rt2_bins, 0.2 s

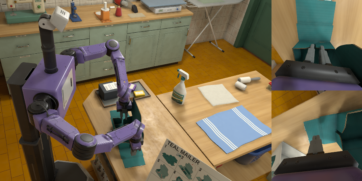R 526 -159 922, 2 3 -100, -33 94 2, 0. L 440 127 915, 5 1 -100, 98 20 5, 19. Base. Camera 495 -1104 2111, 0 79 -62, 99 7 9

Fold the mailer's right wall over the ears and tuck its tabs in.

0 138 108 112 126 129 129 241 128 128 128 128 128 128 195 128 128 128
